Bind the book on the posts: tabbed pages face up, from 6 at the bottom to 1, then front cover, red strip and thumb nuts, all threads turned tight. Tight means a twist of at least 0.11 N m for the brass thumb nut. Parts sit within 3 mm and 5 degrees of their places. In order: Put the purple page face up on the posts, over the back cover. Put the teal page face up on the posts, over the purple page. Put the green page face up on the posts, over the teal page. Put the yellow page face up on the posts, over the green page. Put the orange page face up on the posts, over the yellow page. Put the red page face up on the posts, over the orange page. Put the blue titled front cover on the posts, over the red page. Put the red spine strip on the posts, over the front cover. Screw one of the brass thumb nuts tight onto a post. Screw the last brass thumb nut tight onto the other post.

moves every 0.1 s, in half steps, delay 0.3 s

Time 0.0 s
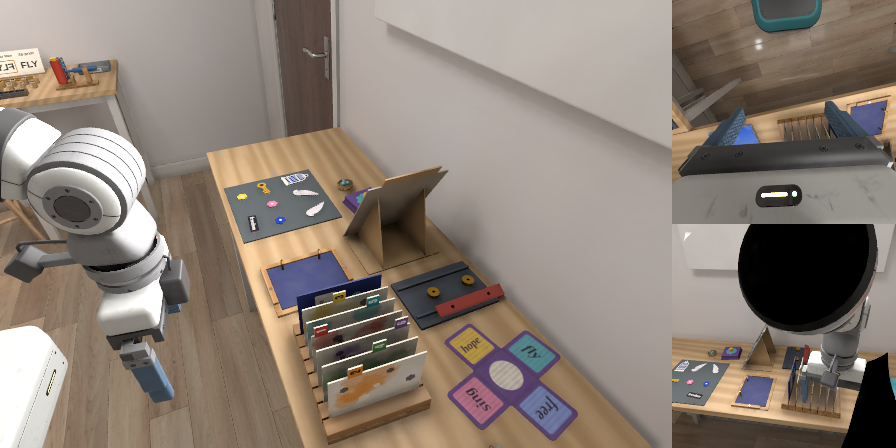C538 R448601320500600500477500597110e362509311

hold
R500496500
R500486500e500486500
R500472500e500470500
R500460500e500460500
R500452500e498458499
R500448500e496458500
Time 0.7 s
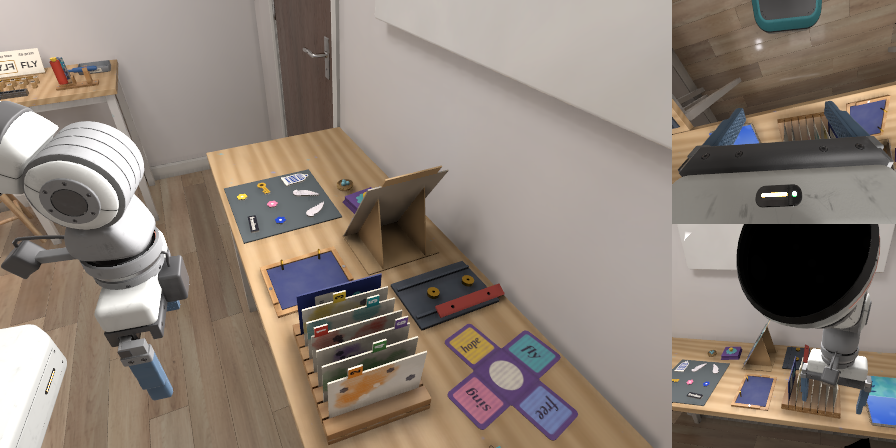C538 R448599320500600500477500597110e362508311

R498454499e498458499
R500460500e500458500
R500460500e502458501
R500458500e500458500
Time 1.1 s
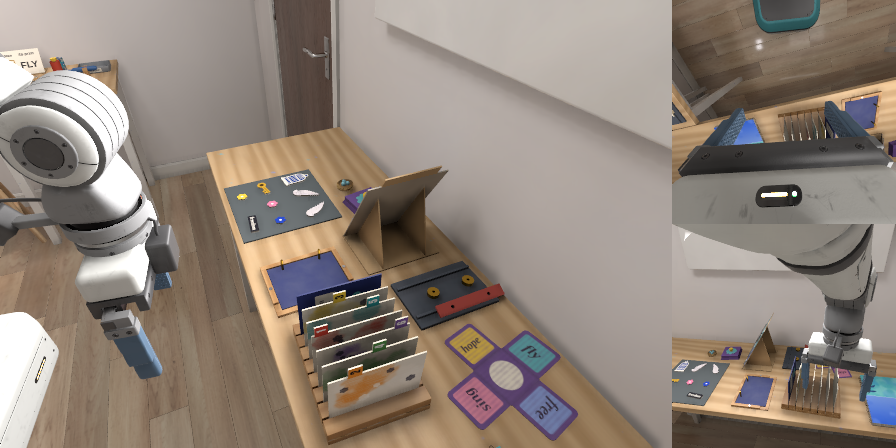C538 R448589320500600500477500597110e361499311

R500458500e500458500
R500458500e500458500
R500458500e500458500
R500458500e500458500
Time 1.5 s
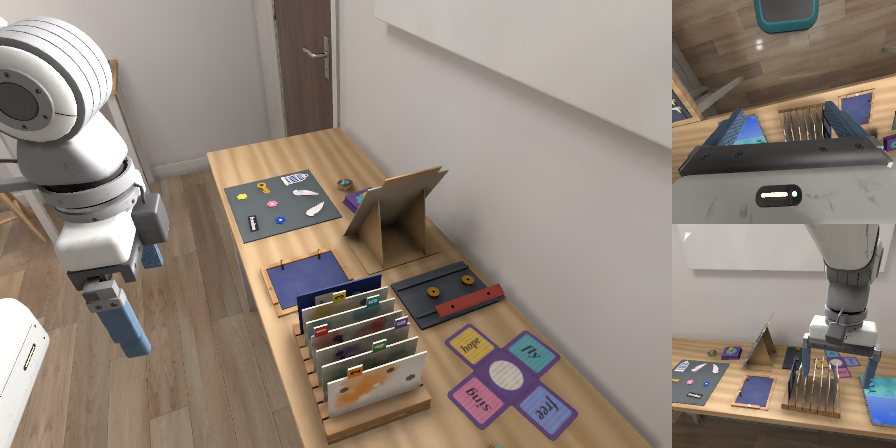C538 R448579320500600500477500597110e361490311

R500458500e500458500
R500466500e502458501
R500478500e506466500
hold
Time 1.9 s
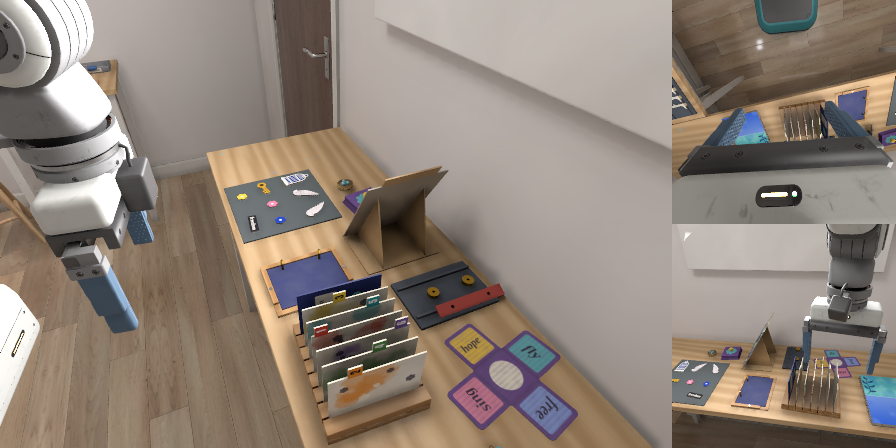C538 R448570320500600500477500597110e361480311

hold
hold
hold
hold
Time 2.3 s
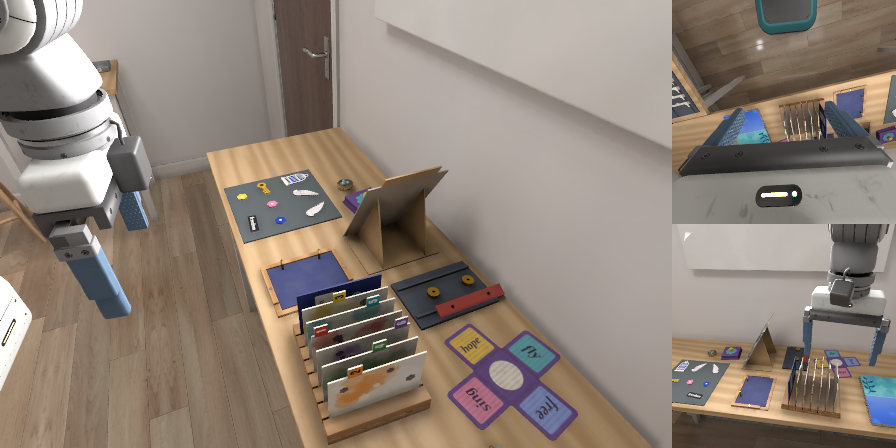C538 R448567320500600500477500597110e362473311

hold
B500500505
B500500514
B500500526
R499500502 B500500538
B500500550
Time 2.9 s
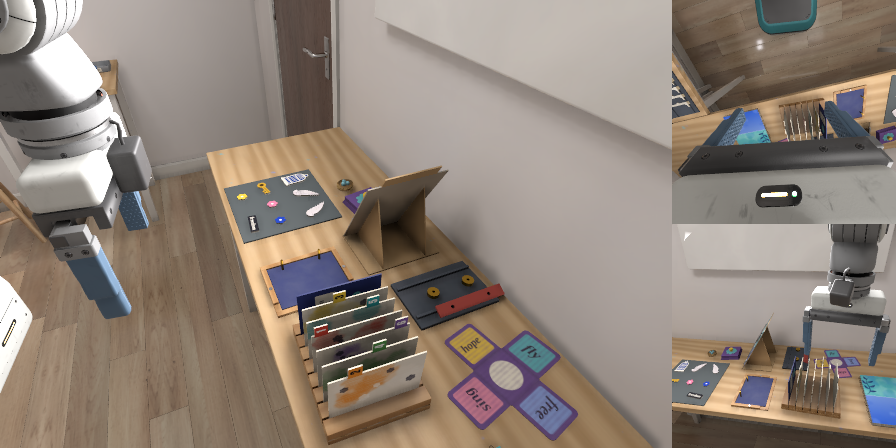C538 R448566320500600500477500597110e362474311

B500501561
R499498502 B500501572
B500501581
B501502590
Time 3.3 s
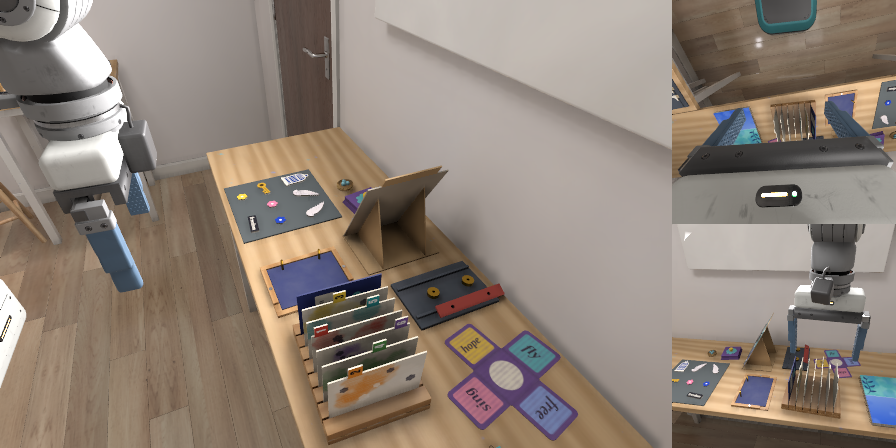C538 R447566329500600500470500595110e361474312

B501502599
B501502605
R500500500 B501503610
R499500502500498500500 B502504613
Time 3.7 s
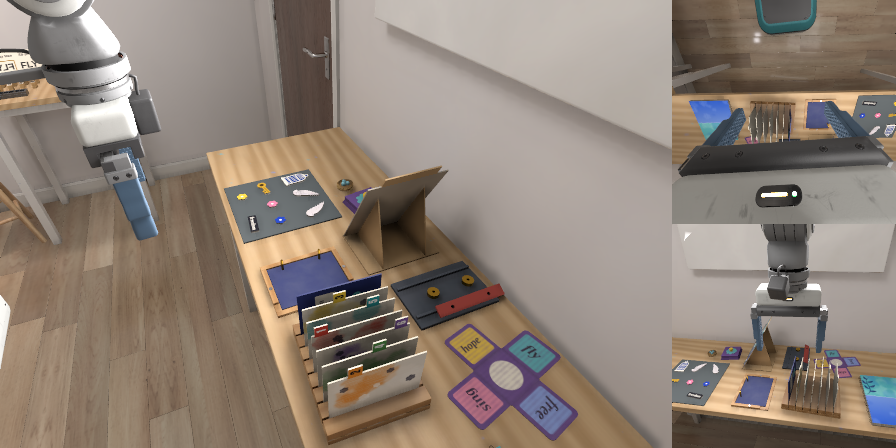C538 R441566347500600500454500589110e360474315

B501504614
B499504614
B500507610
B501509606
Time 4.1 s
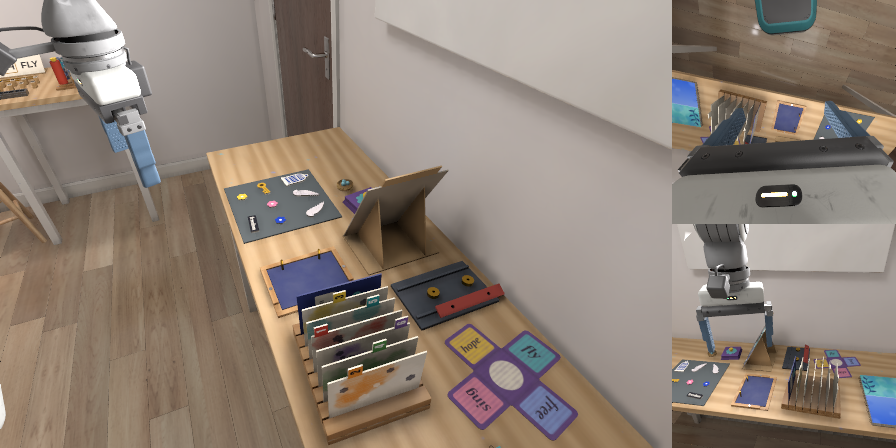C538 R429566371500600500434500575110e358474320

B499507604
B499508601
B502513588
B503513578
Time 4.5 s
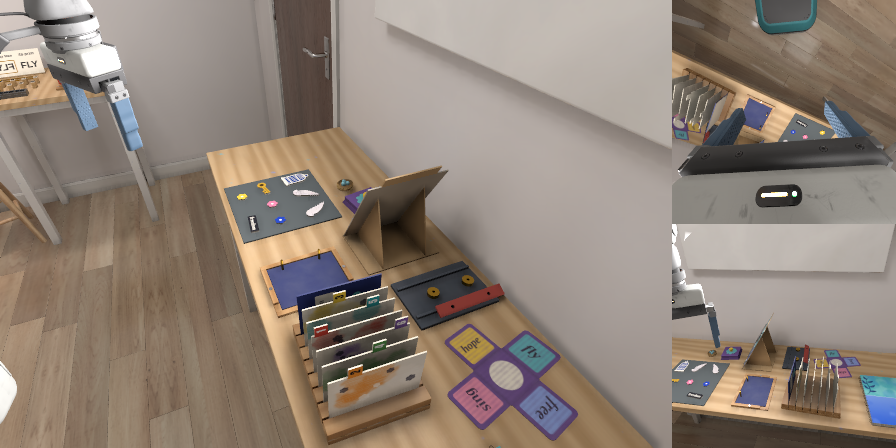C538 R411567392500600500417500556110e355474325

B502509569
B504511563
R500500502 B504513549
B501511537
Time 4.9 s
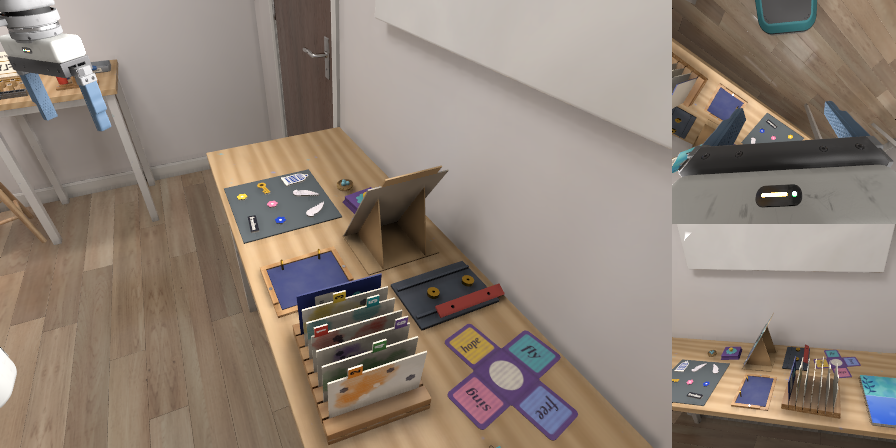C538 R391567404500600500407500537110e351474327

B500511531
R505498493 B500512521
R497502504500502500500 B500513512
B503512503
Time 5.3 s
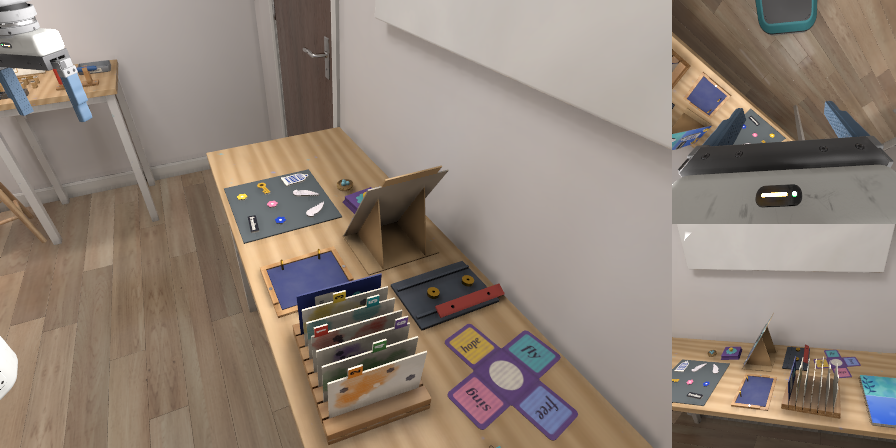C538 R380566410500600500403500526110e348474329

R506498495 B510512493
B517512480
B522511463
B528510450
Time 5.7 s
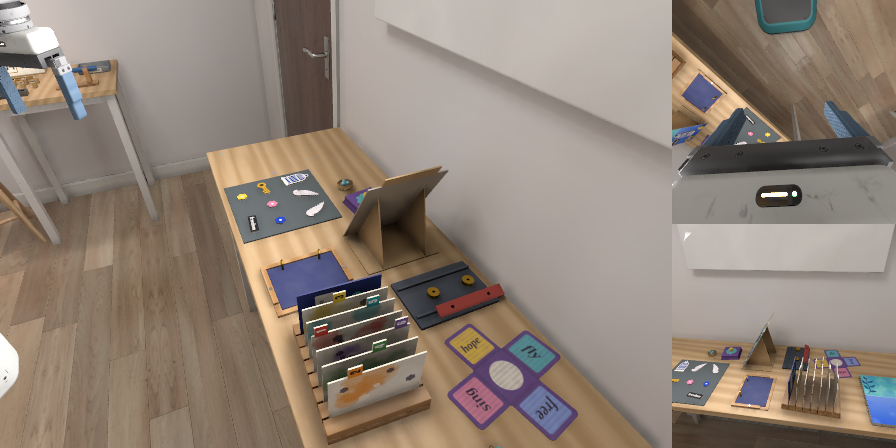C538 R377566412500600501403499523110e347474330

B533508437
R502500502 B538506426
B541505417
B545503411
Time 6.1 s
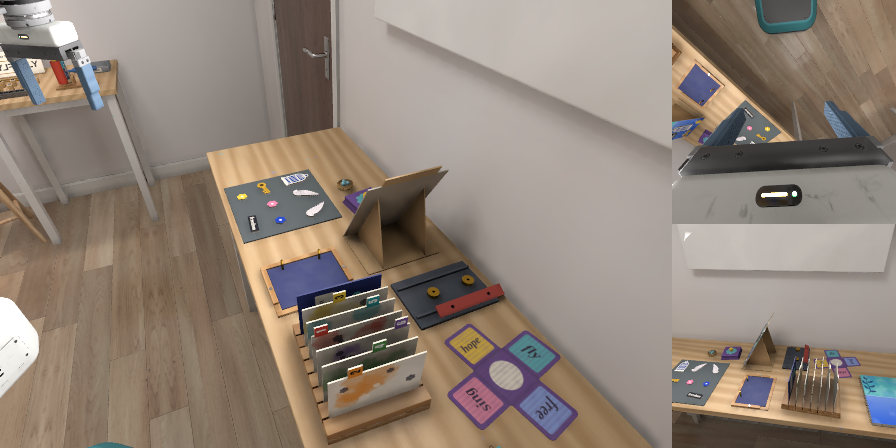C538 R382566422500600501403500525110e350474340

R500500498 B548500407
B550498404
B551497405
B552495408
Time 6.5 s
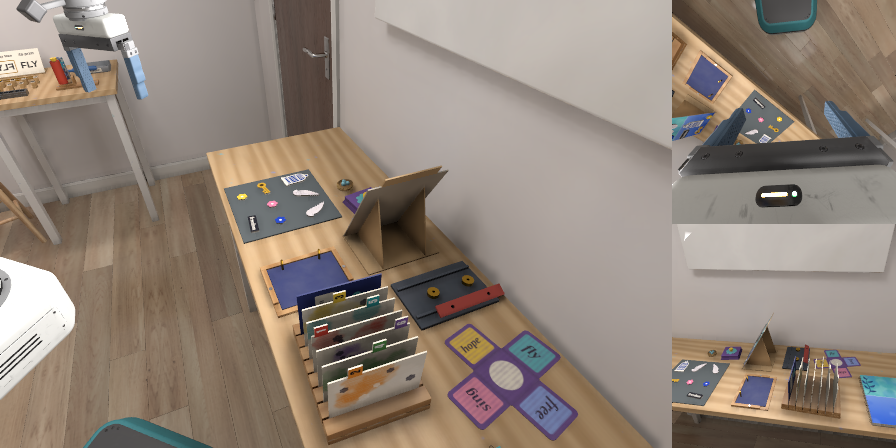C538 R399566435500600501406500535110e357474356

B552492411
B550491417
B547491424
B544489436
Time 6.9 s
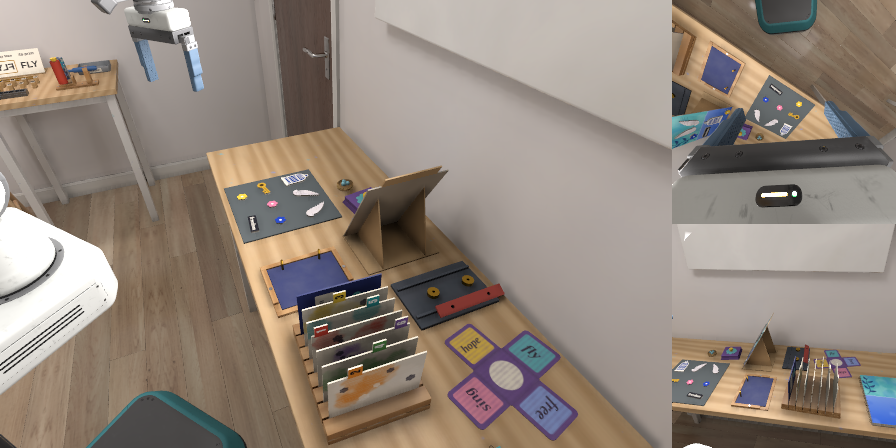C538 R424566445500600501414500551110e369474374

B541487451
B535487463
B529487476
R496498501 B524485489
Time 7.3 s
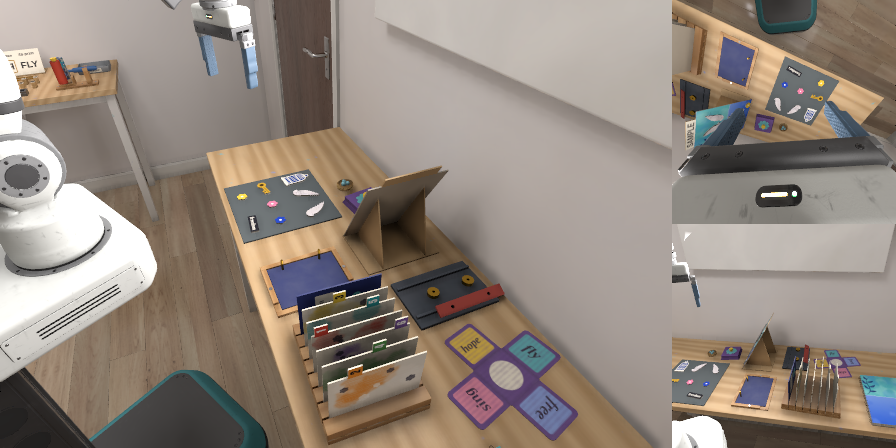C538 R450566449500600501425500566110e384474389

R501500502 B517485495
R498500501 B509485500
B503484506
hold
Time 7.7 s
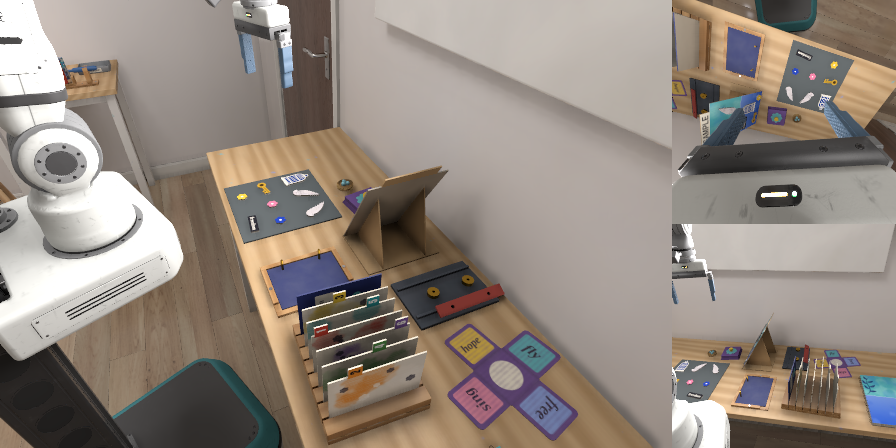C538 R466566451500600501432499573110e395474398

hold
hold
hold
hold
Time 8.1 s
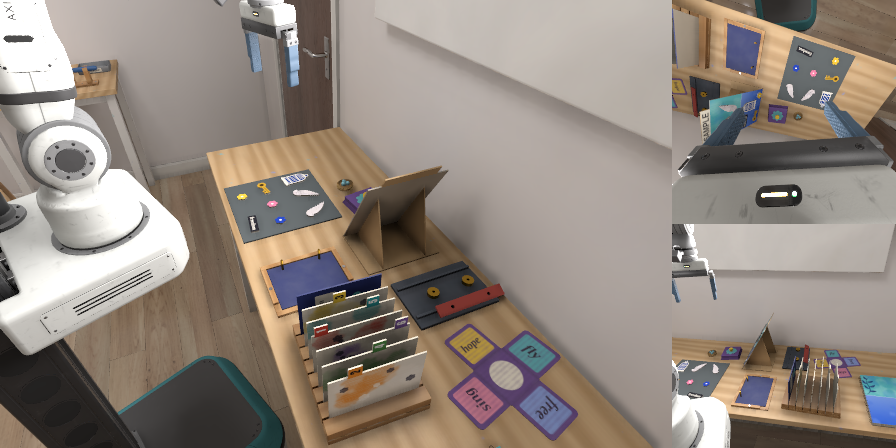C538 R467566452500600501432500573110e397474400

hold
hold
B500500500 E494502
E474510
E442523
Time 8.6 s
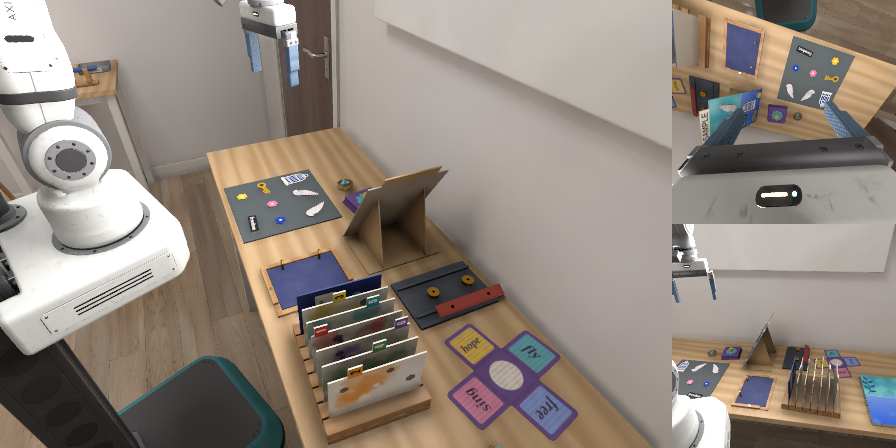C538 R467566452500600501432500573110e397474401

E409537
E382547
E366553
E364554
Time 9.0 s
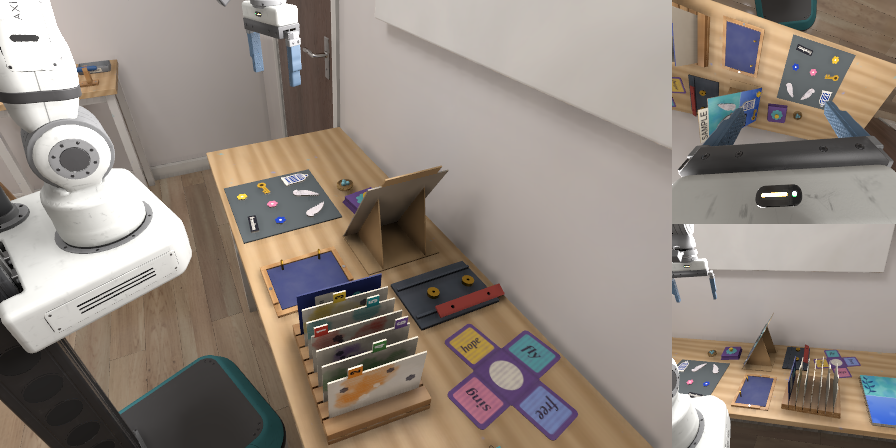C538 R468567453500600501432500573110e398474401

E377549
E403539
E438525
hold
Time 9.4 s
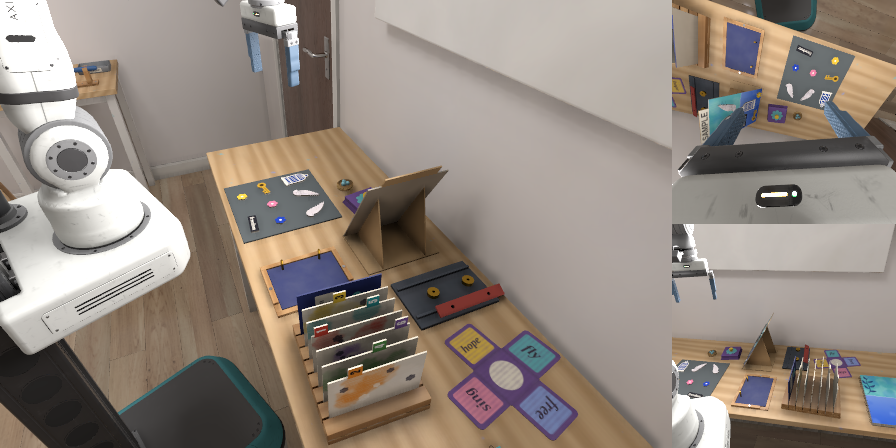C538 R467566452500600501432500573110e397474401

hold
hold
hold
hold
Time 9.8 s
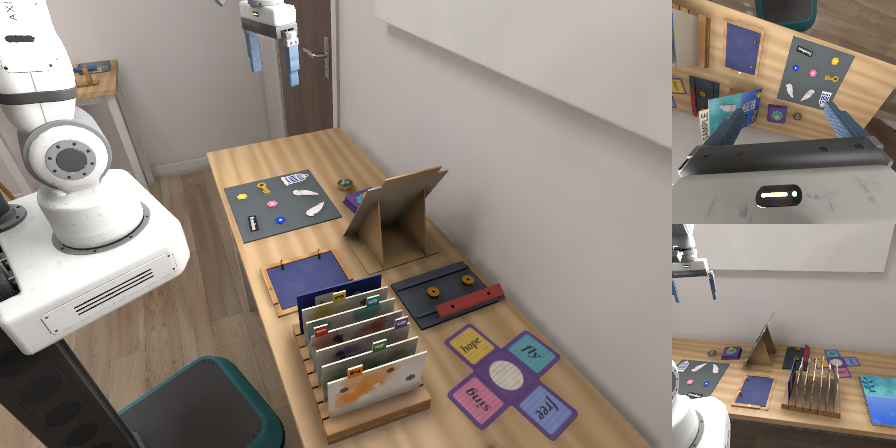C538 R467566452500600501432500573110e397474401

hold
R507506487498502502460
R515514472497504506460
R527524451493506511460
R539534430491506515460
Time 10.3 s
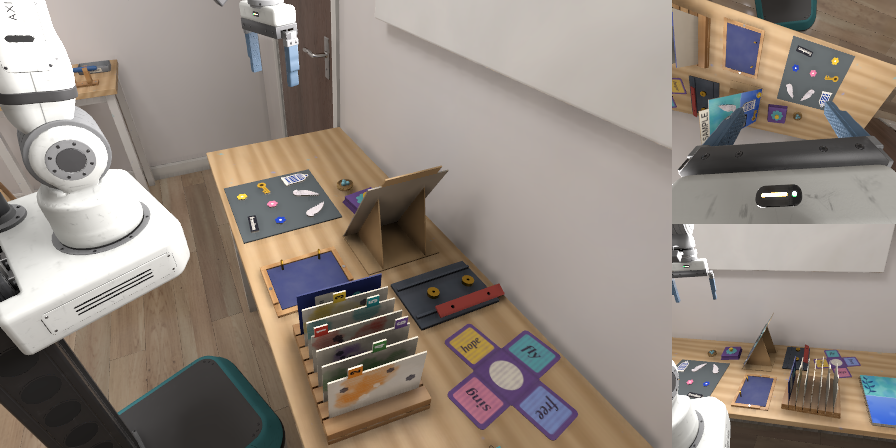C538 R467566452500600501432500573110e397474401

R546540417490508519460
R547540413488510519460
R549540413488510519460
R547542413488510519460
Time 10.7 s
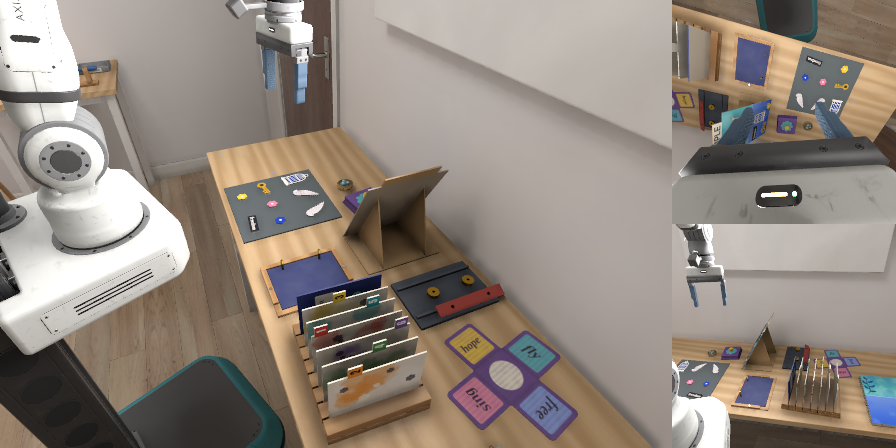C538 R474572440490599496435497576080e403475403

R549542413488508517460
R549540413488508517468
R549540413488510519500
R549540413488510519500
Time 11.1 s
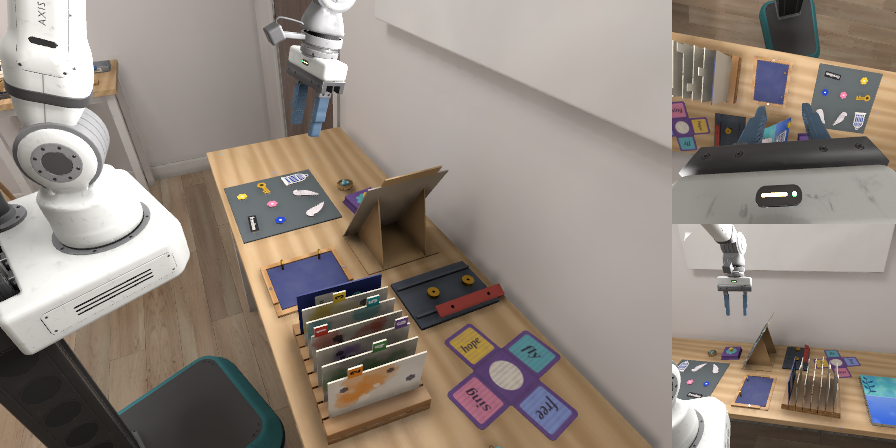C538 R485582421475596489442494581044e420478404

R550540415488508519500
R548540415488508517500
R548540415488510517500
R550540415488510519500
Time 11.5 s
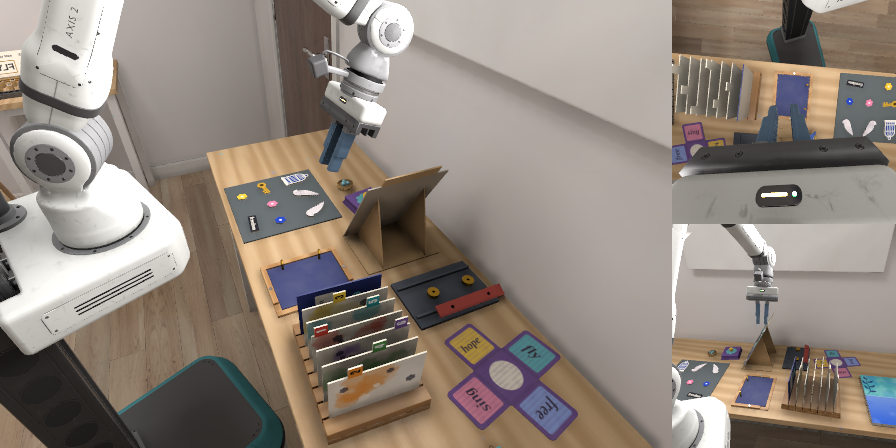C538 R496590401460590483449493586016e438486402

R552540414488508519500
R550540415488508519500
R548540415488508517500
R550540415488508517500
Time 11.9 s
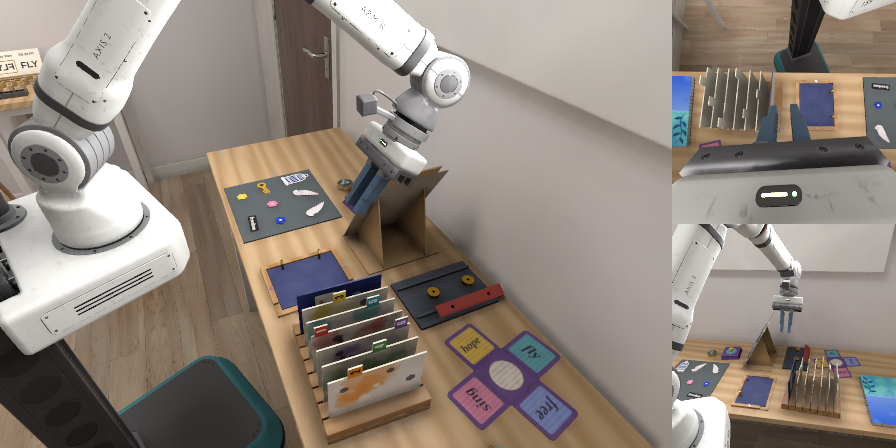C538 R506599383446582480456494590016e457499396

R548538419488508517500
R545534425490508517500
R533524444493506513500
R521516466495504507500
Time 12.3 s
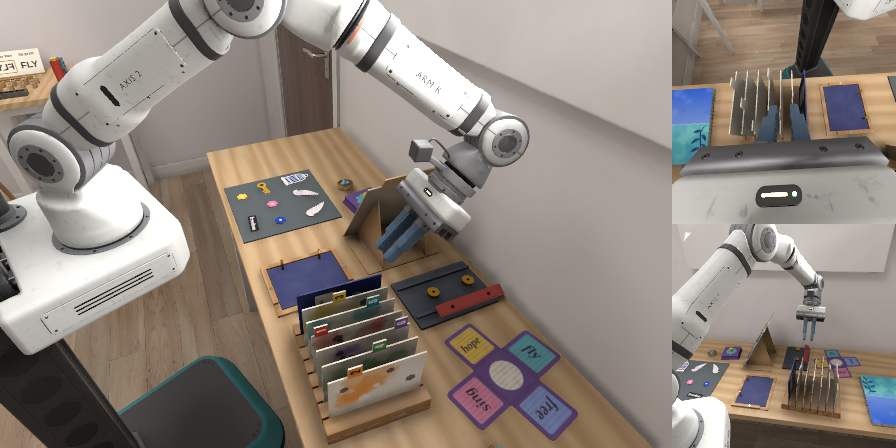C538 R517608364434571477463496593016e473519387

R509506485
hold
hold
R500500500
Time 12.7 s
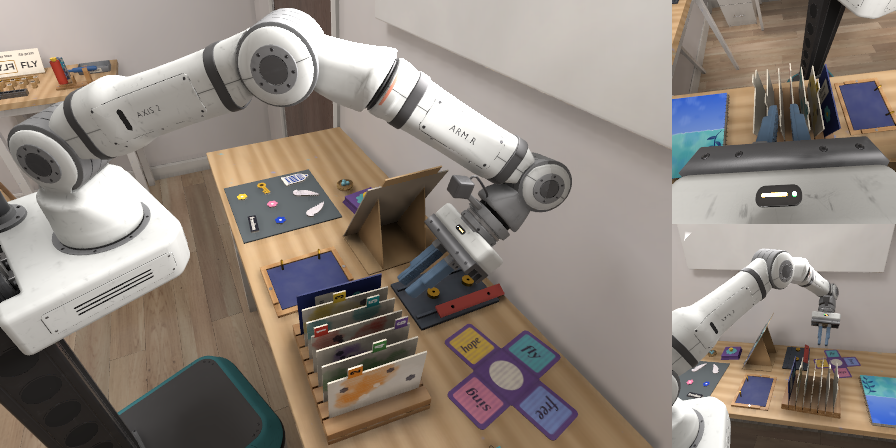C538 R523613353427565477468497595016e482537380

R500502500500500502500
R500510498
R498522496
R495540492
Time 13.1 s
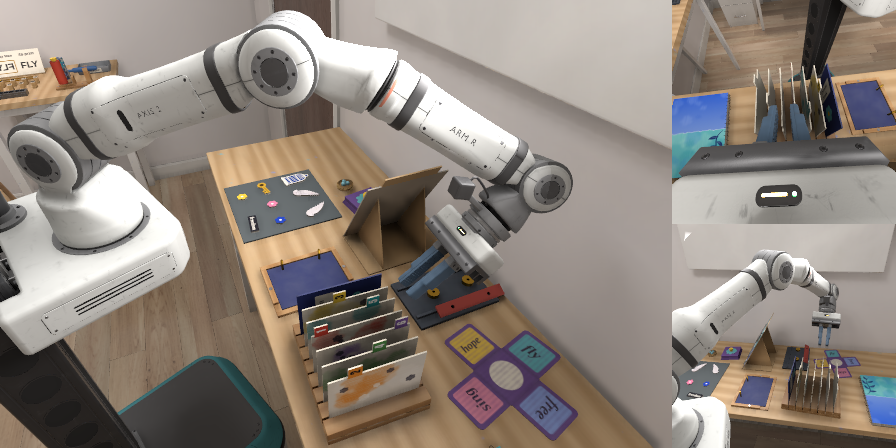C538 R524613353427565477468498595016e482538380

R493556491
R495562492
R496558496
R498550498
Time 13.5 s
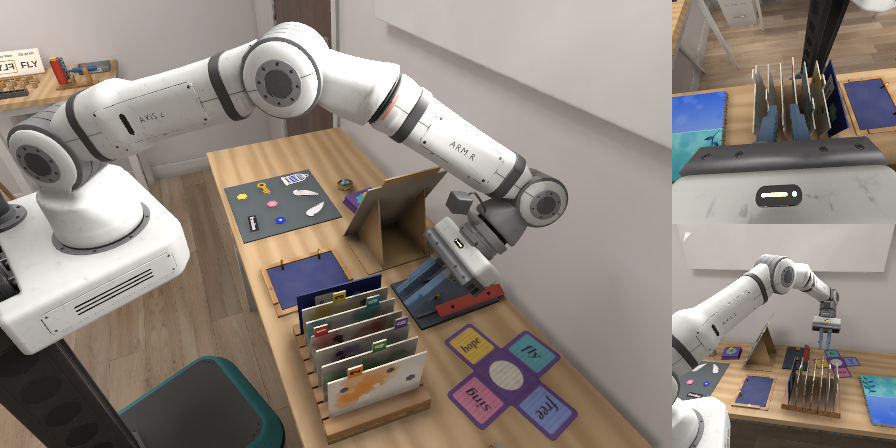C538 R523620352427564477468497595016e483541379

R500544500
R500532500
R500518500
R500508500
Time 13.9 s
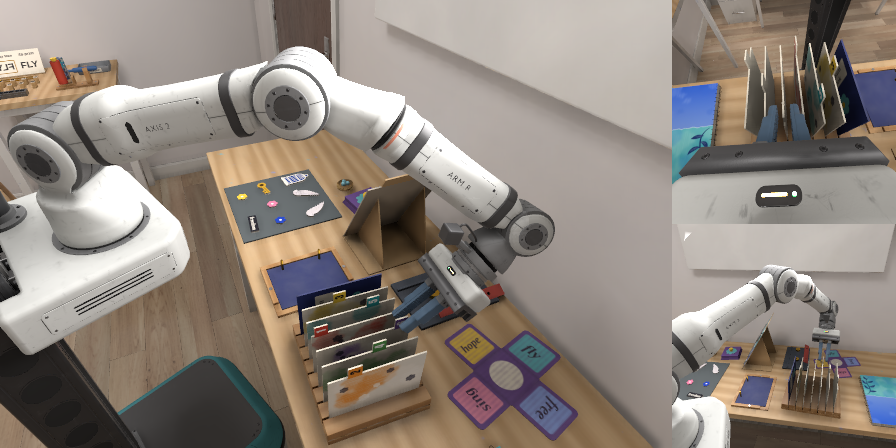C538 R522632351427564477468497595016e485548378

hold
R500500500
R500500500500500500484
hold
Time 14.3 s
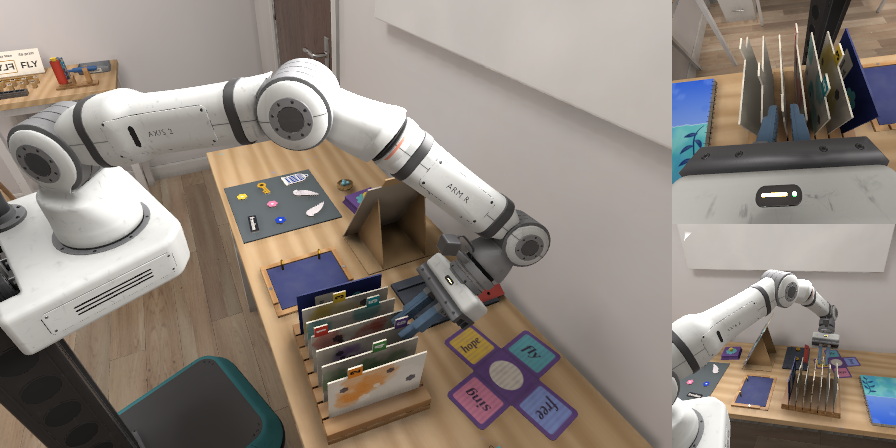C538 R522636351427564477468497595016e486551378

hold
hold
R498498500
hold
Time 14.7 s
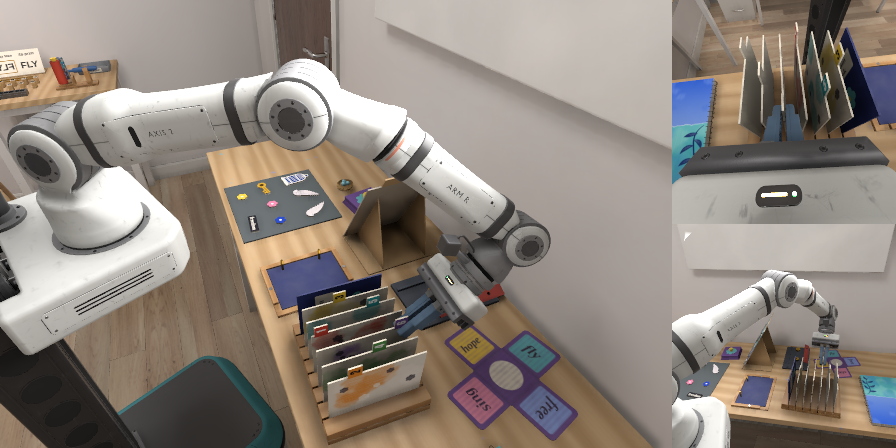C538 R522636351427564477468497595002e486552378

hold
hold
R500486500
R500470498
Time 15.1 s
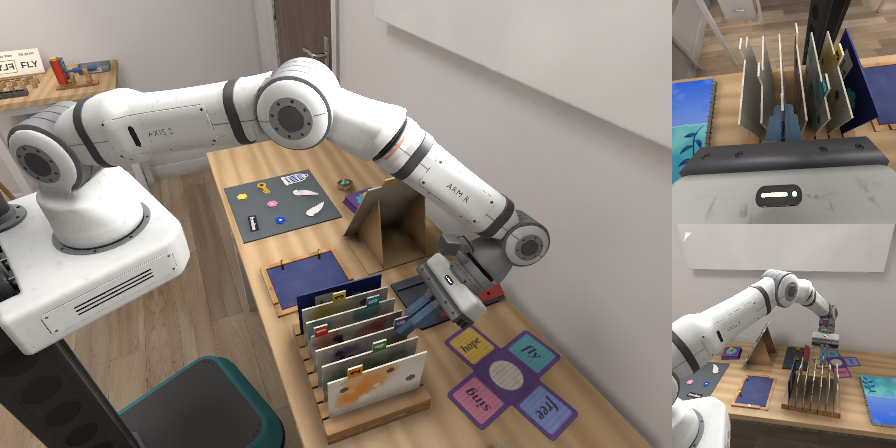C538 R522635351427564477468497595002e486551378

R492446497
R479424494
R463406488
R446398481500502500500
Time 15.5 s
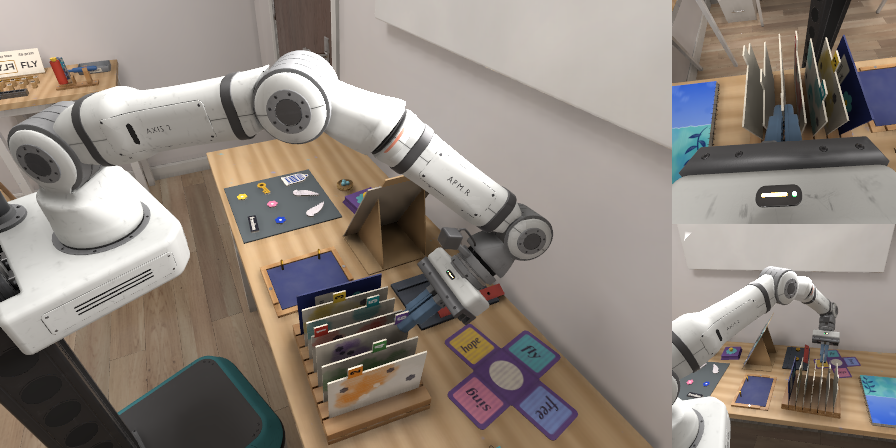C538 R522631351427564477468497595002e485549378

R440398480498504500500
R438404484498508500500
R438420488494518497500
R441434490491528493500
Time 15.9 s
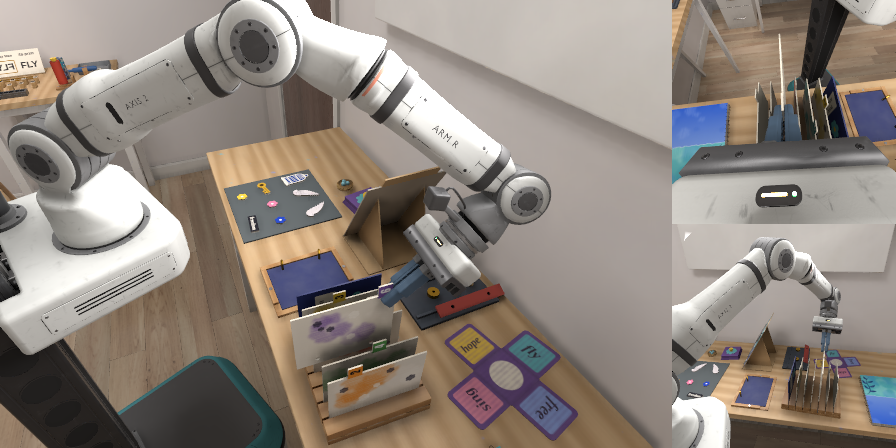C538 R513611348427564477468498595002e478530377

R443450496487538491500
R444464500485544489500
R446472503485548489500
R450478507485550491500
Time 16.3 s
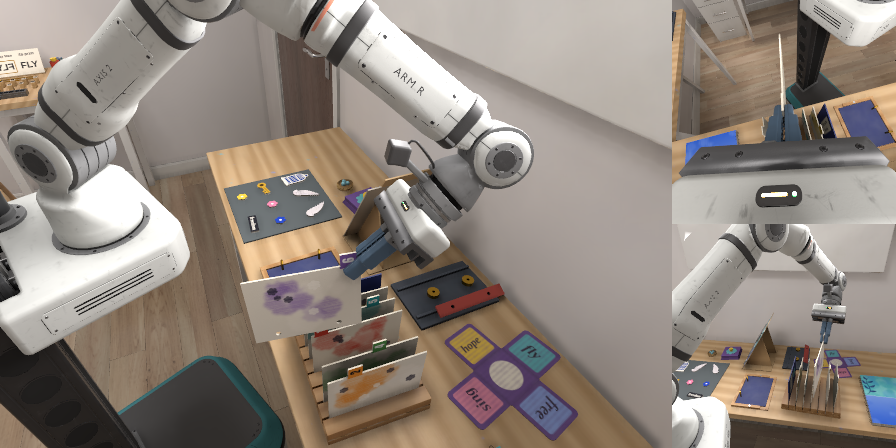C538 R500594345427567486484504599002e466511375

R455486513487552493500
R460492518489552495500
R464500522494552499500
R468508525496552500500
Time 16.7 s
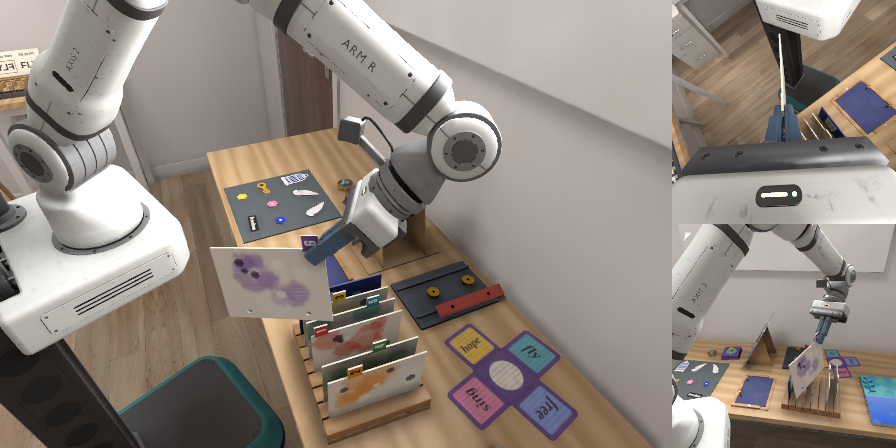C538 R488589347430571504521515597002e455501372

R473514531498552504500
R478520536501554506500
R480524538503554508500
R484526538503552510500
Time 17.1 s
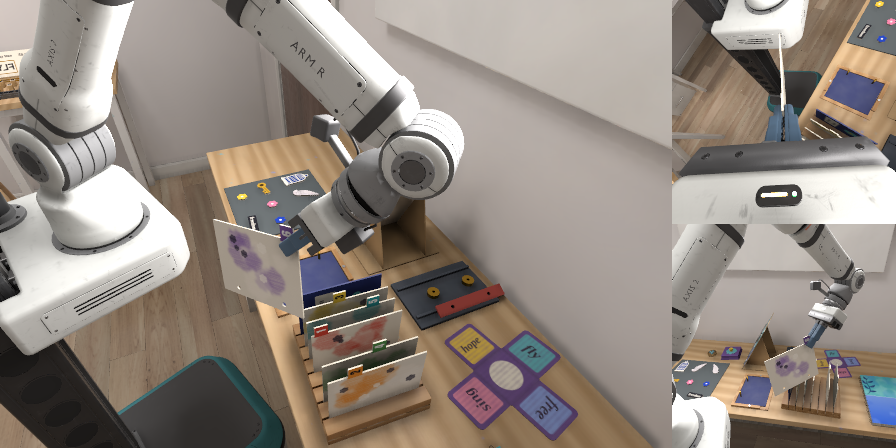C538 R481590352437573527557519580002e448496369

R488528539505550512500
R490530539507550513500
R492532539510548517500
R494532541512548519500
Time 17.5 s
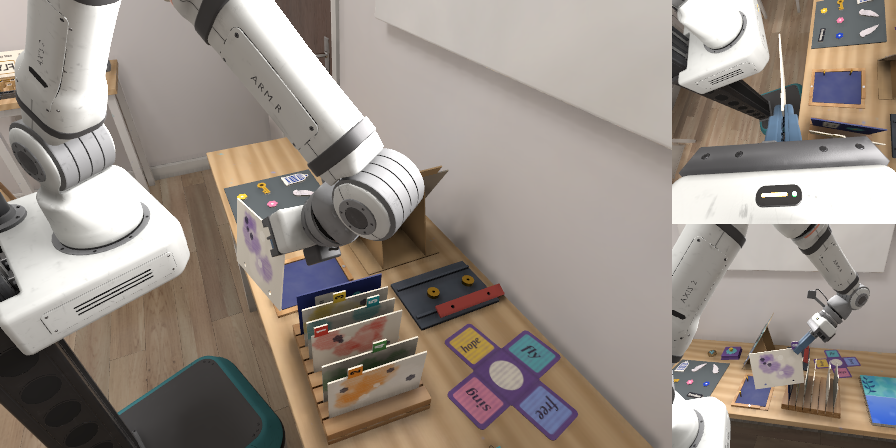C538 R477595360448568552582523552002e445496365

R498534542514548521500
R500534540514546523500
R500534538514546523500
R498534536515546525500
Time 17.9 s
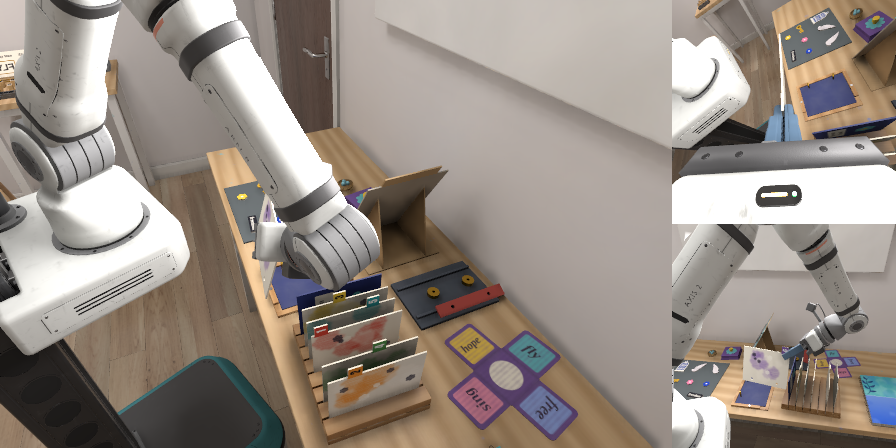C538 R475602369463557574592531522002e445498359

R495532535515544527500
R497532532515544527500
R495532531515544527500
R493532529515542529500
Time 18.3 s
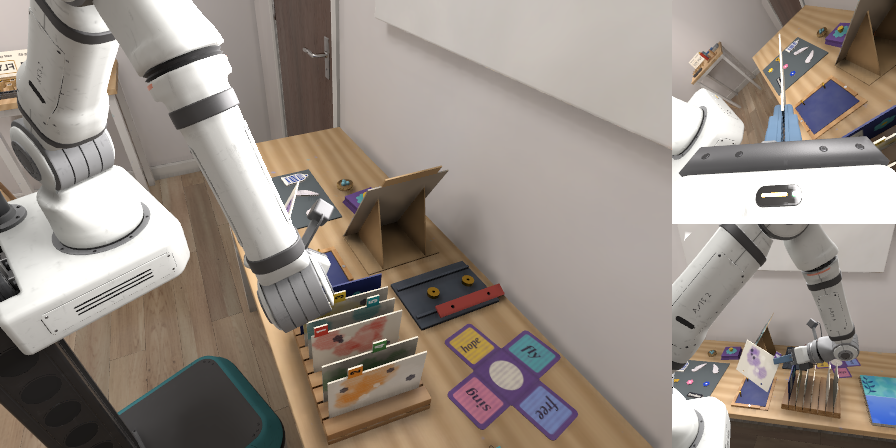C538 R475610377483543589588548494002e448504353

R493530527515540531500
R492530525515540533500
R490530523517540532500
R490530523517538532500
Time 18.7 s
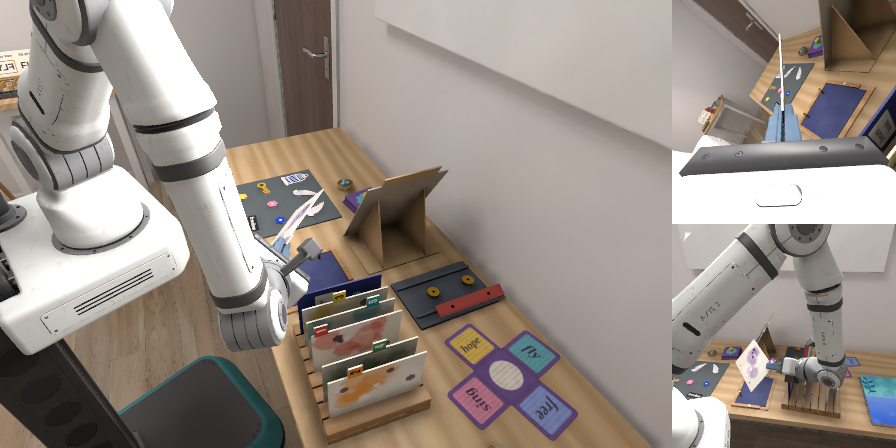C538 R474617384505530595570567475002e449510346

R490528523517538532500
R490530521515538533500
R490534519515536531500
R492538517513532527500
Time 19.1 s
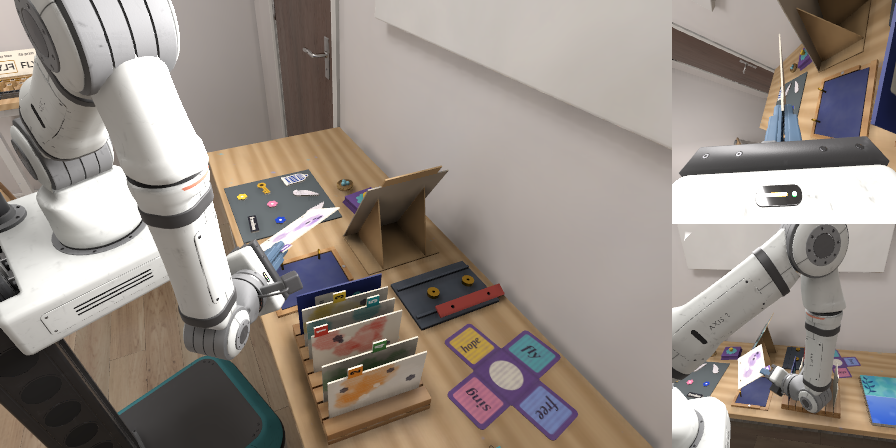C538 R472624389527522594542585468002e451517339

R497546512510522519500
R499550508505510510500
R500544504502504504500
R500530500
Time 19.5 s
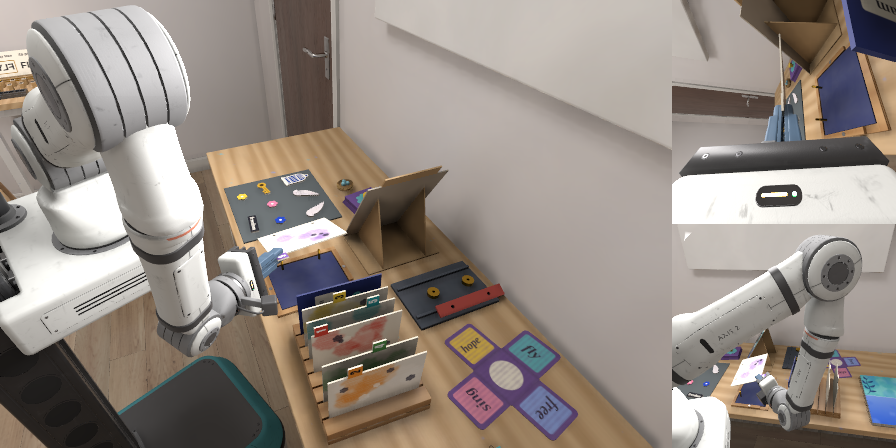C538 R470632393546520586515594470002e453527333

R500514500
R500504500
hold
hold
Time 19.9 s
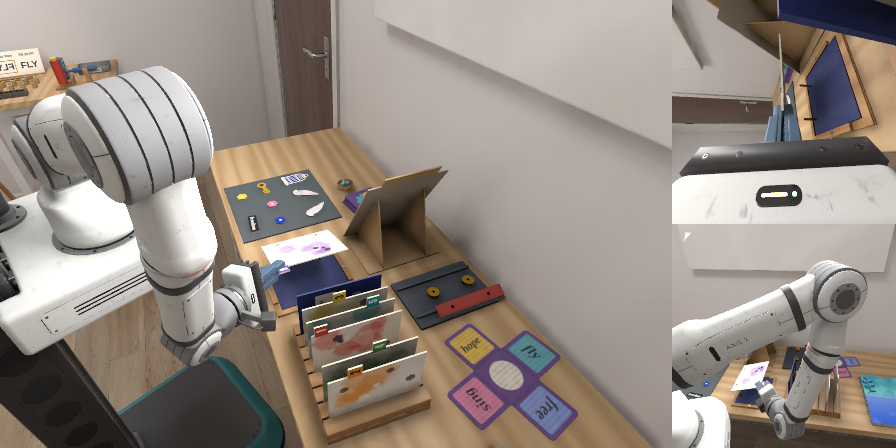C538 R470641393548520585511595472002e456538329

R502502500
R502508498
R504516496
R504524496500500498500
R504526496
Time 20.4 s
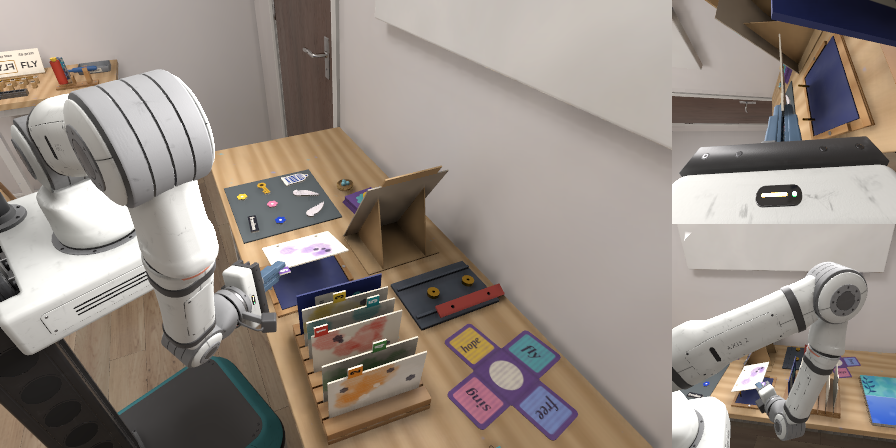C538 R471641393548520585511595472002e457539329

R504526496500500498500
R504524496
R502522498
R502518500
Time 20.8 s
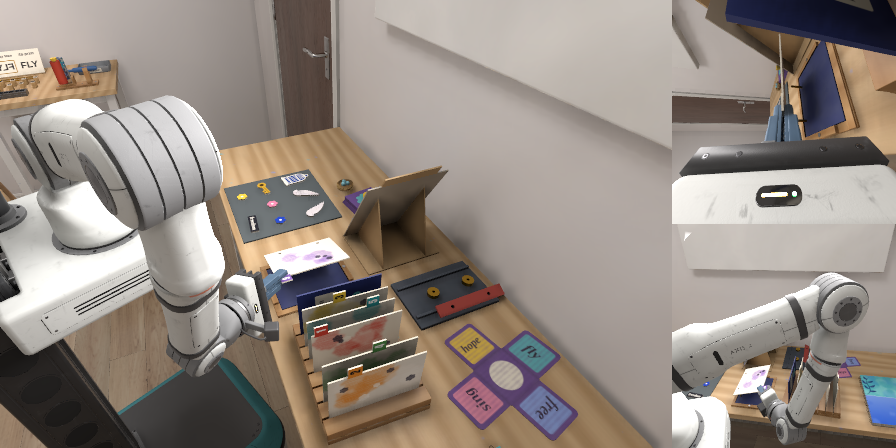C538 R471646392548519585512595472002e458544328

R500516500
R500510500
R500506500
hold
